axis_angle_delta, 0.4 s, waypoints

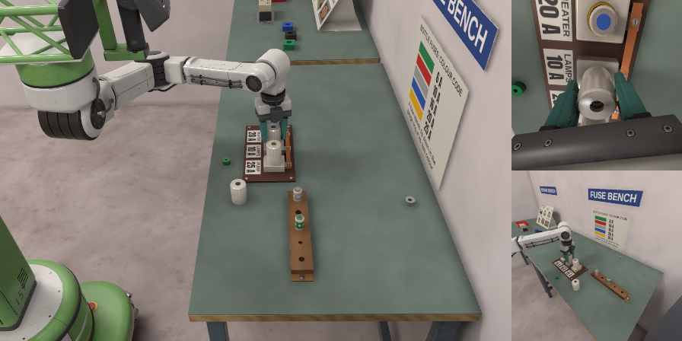R 765 264 66, 0 0 -100, 98 22 0, 47. Base. Camera 722 -827 871, -1 76 -65, 100 -2 -4

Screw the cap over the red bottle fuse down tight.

position: -0.1 0.0 0.0; rotation: -0.01 -0.02 1.00 1.7; gripper: 3.0
base: 0.0 0.0 0.0
